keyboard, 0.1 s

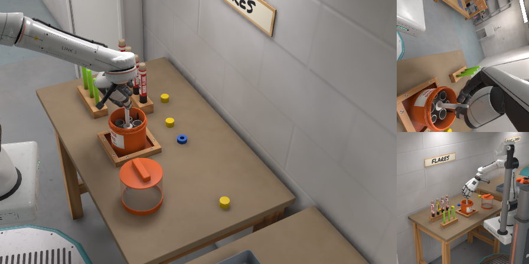R -198 1002 1310, 36 88 31, -73 6 68, 10, tips 22 52 176, 30 82 177, 6 84 178, -18 80 173, -39 83 155. Camera 1192, 3 65 76, 100 -5 0

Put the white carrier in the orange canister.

> z25 thumb 0 -7 0 index 0 4 0 middle 0 4 0 ring 0 4 0 little 1 4 0
